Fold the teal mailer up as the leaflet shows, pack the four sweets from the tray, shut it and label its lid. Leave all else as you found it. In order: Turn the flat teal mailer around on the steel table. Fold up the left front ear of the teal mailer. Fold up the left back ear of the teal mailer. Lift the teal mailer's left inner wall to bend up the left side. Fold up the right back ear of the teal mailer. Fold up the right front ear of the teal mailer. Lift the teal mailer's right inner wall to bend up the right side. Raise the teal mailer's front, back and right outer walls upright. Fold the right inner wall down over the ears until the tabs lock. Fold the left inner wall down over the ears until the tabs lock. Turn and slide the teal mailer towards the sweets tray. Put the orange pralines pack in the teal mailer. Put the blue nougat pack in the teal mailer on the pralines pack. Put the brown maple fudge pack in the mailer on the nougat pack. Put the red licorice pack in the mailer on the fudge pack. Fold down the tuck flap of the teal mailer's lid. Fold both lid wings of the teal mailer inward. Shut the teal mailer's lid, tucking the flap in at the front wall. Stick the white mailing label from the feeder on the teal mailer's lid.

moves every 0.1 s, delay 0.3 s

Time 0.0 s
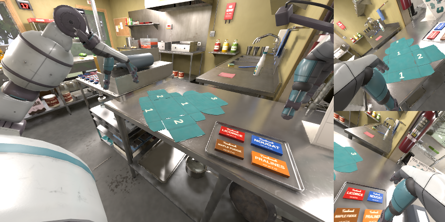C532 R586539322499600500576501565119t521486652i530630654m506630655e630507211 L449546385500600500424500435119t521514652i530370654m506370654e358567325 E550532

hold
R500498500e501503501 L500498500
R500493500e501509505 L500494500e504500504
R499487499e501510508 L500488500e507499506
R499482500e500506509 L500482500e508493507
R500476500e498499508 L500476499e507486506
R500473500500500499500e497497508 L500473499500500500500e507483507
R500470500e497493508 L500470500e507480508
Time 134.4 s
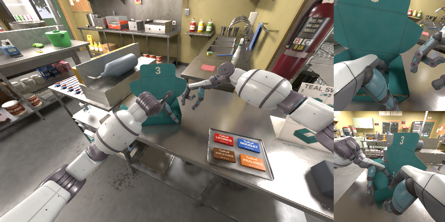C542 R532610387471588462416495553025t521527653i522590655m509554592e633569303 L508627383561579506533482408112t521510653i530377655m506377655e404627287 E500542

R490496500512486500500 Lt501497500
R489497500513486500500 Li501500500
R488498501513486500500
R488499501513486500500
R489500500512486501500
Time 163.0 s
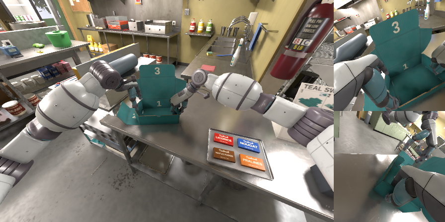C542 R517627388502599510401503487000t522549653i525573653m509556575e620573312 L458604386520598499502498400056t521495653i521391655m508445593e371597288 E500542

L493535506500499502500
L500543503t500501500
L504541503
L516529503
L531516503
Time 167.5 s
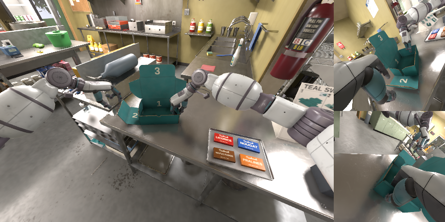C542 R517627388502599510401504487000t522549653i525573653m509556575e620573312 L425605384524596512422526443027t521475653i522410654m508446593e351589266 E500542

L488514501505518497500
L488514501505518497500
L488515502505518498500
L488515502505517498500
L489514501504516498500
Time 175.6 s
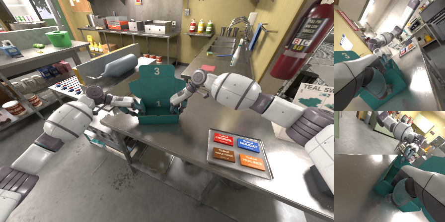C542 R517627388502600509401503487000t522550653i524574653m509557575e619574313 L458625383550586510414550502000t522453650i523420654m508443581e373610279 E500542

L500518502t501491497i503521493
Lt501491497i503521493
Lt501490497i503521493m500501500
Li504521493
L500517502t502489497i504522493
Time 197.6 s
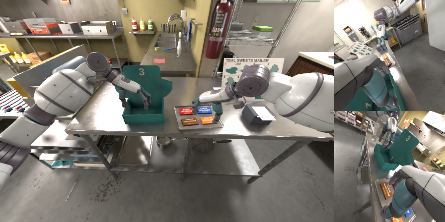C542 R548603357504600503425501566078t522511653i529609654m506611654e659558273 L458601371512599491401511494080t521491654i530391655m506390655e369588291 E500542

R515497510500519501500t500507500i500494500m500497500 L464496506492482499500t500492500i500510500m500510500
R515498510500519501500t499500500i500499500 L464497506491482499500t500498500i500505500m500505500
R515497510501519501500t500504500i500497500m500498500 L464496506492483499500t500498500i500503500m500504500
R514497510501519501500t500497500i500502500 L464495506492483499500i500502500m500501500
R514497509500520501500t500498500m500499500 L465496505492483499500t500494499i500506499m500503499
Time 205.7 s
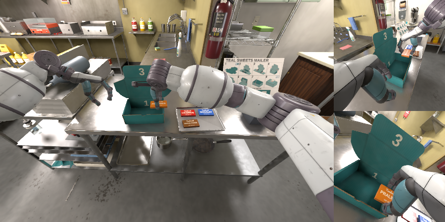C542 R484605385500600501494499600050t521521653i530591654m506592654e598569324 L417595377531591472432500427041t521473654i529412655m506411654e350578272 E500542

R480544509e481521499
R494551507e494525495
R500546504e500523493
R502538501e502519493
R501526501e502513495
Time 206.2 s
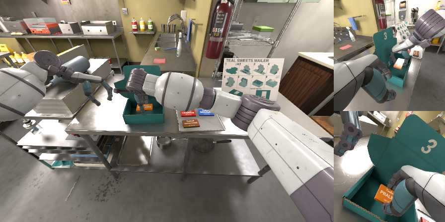C542 R464618390500600501494499600050t521521653i530591654m506592654e578573329 L417595377531591472432500427041t521473654i529412655m506411654e350578272 E500542

R501514500
hold
R501500500
hold
hold
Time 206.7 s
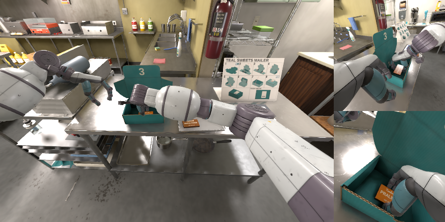C542 R464632390500600502494498600050t521521653i530591654m506592654e577581327 L417595377531591472432500427041t521473654i530412655m506411654e350577272 E500542

hold
Rt500506500i500497500m500498500
Rt501500500i500499500m500499500
Rt500499500i500501500m500501500
hold
Rt500499500i500501500m500501500
Ri500501500m500501500
Rt500495500i500505500m500505500
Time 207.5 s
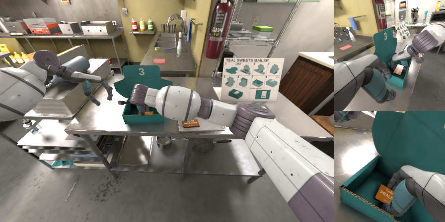C542 R464632390500600502494498600053t522519653i530592655m506593655e577581327 L417595377531591472432500427041t521473654i529412655m506411654e350577272 E500542

Rt500493500i500508500m500507500
Rt500493500
hold
Ri500501500
Rt500499499
hold
Rt500502500
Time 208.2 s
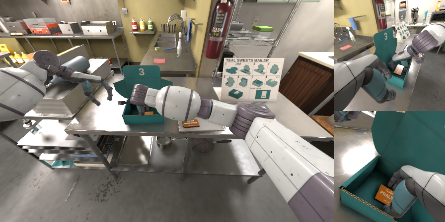C542 R464632390500600502494498600068t521512653i530601655m505601655e577581327 L417595377531591472432500427041t521473654i529412655m506411654e350577272 E500542

R500488500t500503501
R500465499
R501447498t500502500e502473508
R503442495e504470508
R515451494e514475503
R534467496499501500500e529485497
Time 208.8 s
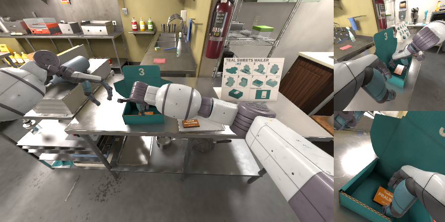C542 R464626390500600502494498600067t522514654i530601655m505601655e577579327 L417595377531591472432500427041t521473654i529412655m506411654e350577272 E500542

R550481499499502500500e542491491
R558492501499502500500e548496486
R559495501500502500500e548497482
R558498501500503500500e547498480
R557497501e547497478
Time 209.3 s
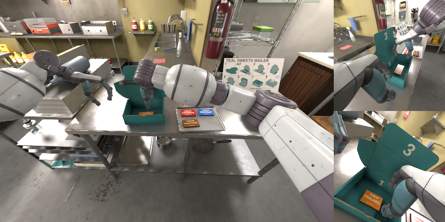C542 R477605388500600502495498600065t522515653i530601655m506601655e589568328 L417595377531591472432500427041t521473654i530412655m506411654e350578272 E500542

R557497501499502499500e544496477
R558496501499503499500e543495476
R558497501e542495474
R558497501500502500500e541495472
R558495501500502500500e539493470
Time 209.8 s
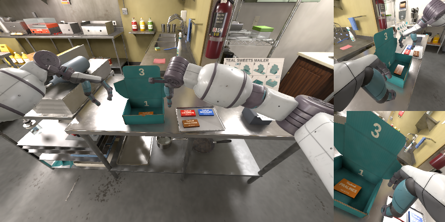C542 R507603389500600503499497600065t522515653i530601655m506601655e613567317 L417595377531591472432500427041t521473654i530412655m506411654e350578272 E500542

R558497501499503500500e536493470
R558497501499503500500e534493469
R557497501500502500500e533493468
R558497502500502500500e531492468
R545498501500502500500
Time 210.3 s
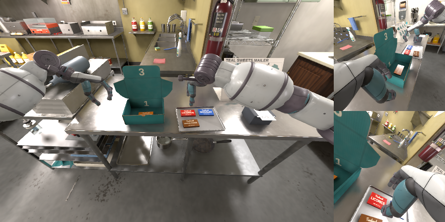C542 R537601390500600502503498600065t522515653i530601655m506601655e634564302 L417595377531591472432500427041t521473654i530412655m506411654e350577272 E500542

R523498500
hold
hold
R498500501
hold
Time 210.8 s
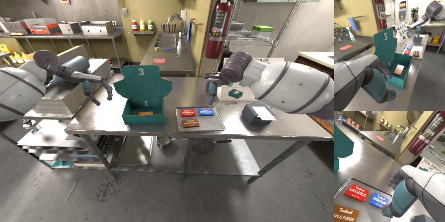C542 R561599391499600502507498600065t522515653i530601655m506601655e647561289 L416594377531591472432500427041t521473654i530412655m506411654e349577272 E500542

R501500500
R502500500
hold
hold
hold
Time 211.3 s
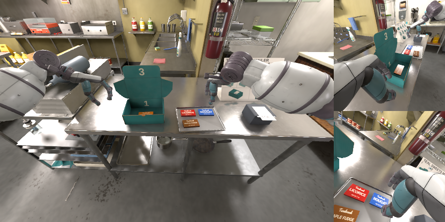C542 R561599391500600502507498600065t522515653i530601655m506601655e647561289 L417595377531591472432500427041t521473654i530412655m506411654e350577272 E500542

R502520506500498500500
R504540511499496500500
R506553513499495500500e498517497
R505550513500496500500e498515497
R504546509501497500500e497515497
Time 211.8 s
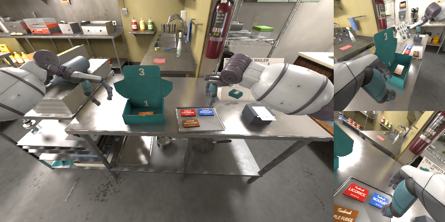C542 R562604392500600502505498600065t522515653i530601655m506601655e648562289 L417595377531591472432500427041t521473654i530412655m506411654e350577273 E500542

R502541505e497516497
R501533502e498513498
R500526500500500500500
R500513500
hold
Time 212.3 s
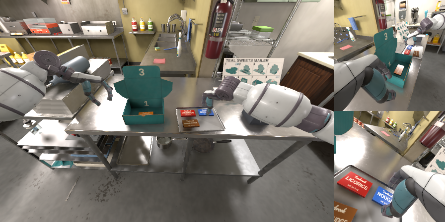C542 R563628397500600501500499600065t522515653i530601655m506601655e646570288 L417595377531591472432500427041t521473654i530412655m506411654e350577272 E500542

hold
hold
R500503500t500502500i500498500m500498500
Rt500505500i500495500m500495500
Rm500495500
Rt500505500i500495500m500495500
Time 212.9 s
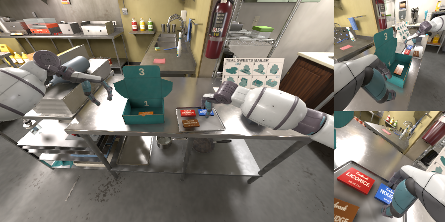C542 R563632397500600501500499600066t521515653i530601655m506601655e645572288 L417595377531591472432500427041t521473654i529412655m506411654e350577273 E500542

Ri500495500m500495500
Rt500505500i500495500m500495500
Ri500495500m500494500
Rt500506500i500495500m500494500
Rt500501500i500495500m500494500
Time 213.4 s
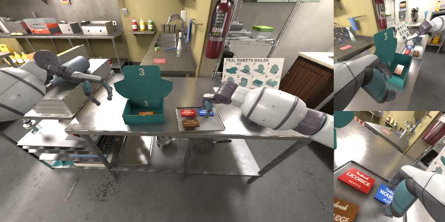C542 R563632397500600501500499600057t521516653i530593655m506593655e645573288 L417595377531591472432500427041t521473654i530412655m506411654e350577273 E500542

Rt501503500i500499500m500499499
Rt501508499i500498499m500499499
R500499500t501513499i500496499m500498499
R499480500t501514499i500495499
R497458500i500493499m500495499
R489445499e498481509
R479448497500499500500e493481515
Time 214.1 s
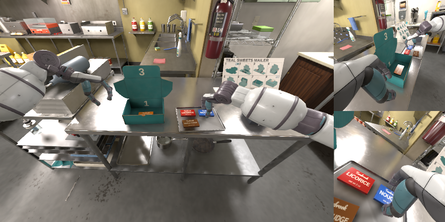C542 R563632397500600501500499600051t521518653i530589654m505589655e645572288 L417595377531591472432500427041t521473654i530412655m506411654e350577272 E500542

R467455496t500511499e487485520
R459465494e482490524
R452477492500499499500e477495526
R449487490e474500527
R446493489499499500500e471502527
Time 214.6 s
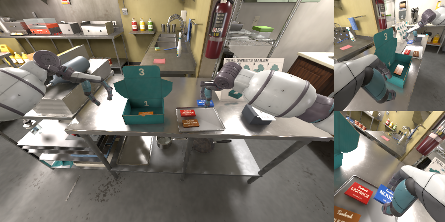C542 R555609396499600502499498600049t521519653i530589654m505589655e643565293 L417595377531591472432500427041t521473654i529412655m506411654e350578273 E500542

R445497488e469504527
R444498489500499500500e466503527
R445500490e463504527
R445501494500499500500e460503527
R444502497e458504526
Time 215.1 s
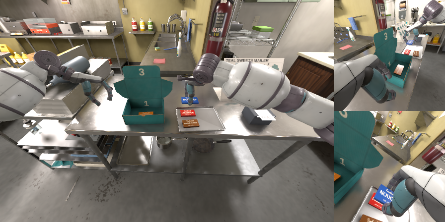C542 R529601390500600501498499600049t521519653i530589654m505589655e629565307 L417595377531591472432500427041t521473654i529412655m506411654e350577272 E500542

R444503499500498500500e455504525
R444504501e454504523
R444505502e453503521
R444505502501499500500e452503518
R445506502e452503516
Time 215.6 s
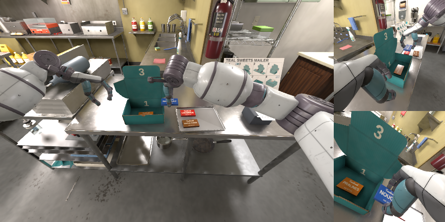C542 R500602387500600501496499600049t521519653i530589654m505589655e608567320 L417595377531591472432500427041t521473654i529412655m506411654e350577272 E500542

R448511503501499500500e454505513
R459525505500499501500e465512507
R474538507e477518501
R490545506e490522496
R498543504e498521494
